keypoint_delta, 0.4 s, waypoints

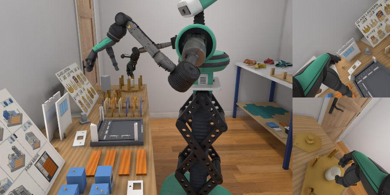R -139 392 1906, 0 100 0, -40 0 92, 33, tips 15 22 124, 23 70 125, 7 70 125, -10 40 66, -21 39 60. L -190 177 1017, 1 100 -1, 100 -1 -9, 96, tips 15 12 123, 21 -106 124, 4 -106 125, -13 -107 122, -28 -104 102. Base. Camera 513, -1 30 96, 100 2 0

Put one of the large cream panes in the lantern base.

R499431456492501514504500488t500508500i500493500m500493500r500500499l500500500 L500500500 B500501500
